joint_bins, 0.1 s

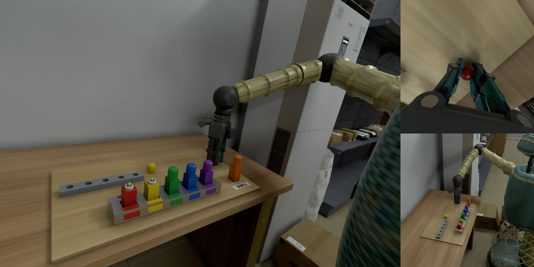R joints 109 39 63 118 -83 -70 -124, 635 -93 38, 1 0 -100, 32 -95 0, 24. Torso joints 503. Camera 162 448 355, 69 -65 -30, -65 -75 13

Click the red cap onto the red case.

131 128 129 128 131 127 127 24 128
